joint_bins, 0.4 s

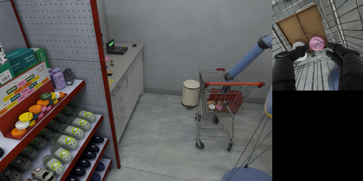R joints 63 63 -121 89 -31 -20 -74, 546 -608 520, 10 -11 -99, -99 -14 -8, 56, tips 0 -40 177, 15 39 178, -15 39 178. Torso joints 773. Base. Camera 202 1270 1803, 54 -65 -53, -79 -61 -5

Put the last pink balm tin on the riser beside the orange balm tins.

120 121 131 115 134 135 135 94 128 128 128 128 128 128 128 128 128 128 128 128 128
